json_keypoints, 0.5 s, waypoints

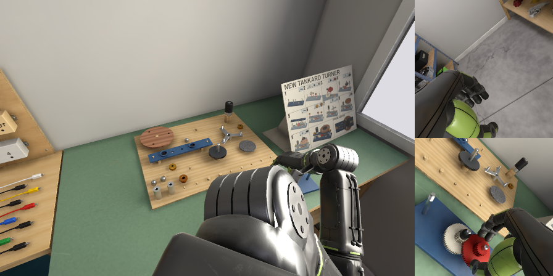R -40 -564 60, -1 -4 -100, 72 -70 2, 39, tips 15 20 124, 24 73 125, 7 74 125, -10 41 64, -22 39 57. L 221 533 284, 1 0 -100, -71 -71 -1, 41, tips 15 -19 124, 21 -75 125, 4 -75 125, -13 -75 121, -28 -76 109. Base. Head -70 40. Camera 46 -79 595, 26 -72 -64, -94 -34 0
{"right": {"points": [-38.9, -559.2, 179.8, -60.9, -544.0, 59.2, -19.0, -584.8, 60.6], "thumb": [15.2, 20.0, 124.4], "index": [23.9, 73.4, 125.5], "middle": [6.6, 73.7, 125.3], "ring": [-9.9, 40.8, 63.8], "little": [-21.7, 39.0, 57.0]}, "left": {"points": [220.5, 532.8, 404.1, 199.8, 511.9, 283.9, 242.6, 554.7, 284.4], "thumb": [15.2, -19.1, 124.1], "index": [20.8, -74.6, 125.2], "middle": [3.9, -74.7, 124.7], "ring": [-12.7, -74.8, 121.4], "little": [-28.0, -76.5, 109.0]}, "base": [0.0, 0.0, 0.000], "head": [-1.220, 0.698]}

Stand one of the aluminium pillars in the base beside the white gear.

{"right": {"points": [-26.4, -559.3, 210.1, -49.8, -546.6, 89.5, -3.8, -582.9, 91.0], "thumb": [15.4, 19.4, 124.4], "index": [23.9, 74.3, 125.4], "middle": [6.6, 74.3, 125.2], "ring": [-9.9, 40.5, 65.2], "little": [-20.7, 38.9, 59.0]}, "left": {"points": [220.3, 533.2, 403.9, 199.8, 512.7, 283.8, 242.0, 554.9, 284.1], "thumb": [15.3, -18.2, 124.0], "index": [21.1, -74.8, 125.0], "ring": [-12.5, -74.6, 121.1], "little": [-27.9, -76.5, 109.0]}, "base": [-0.1, -0.1, 0.000]}
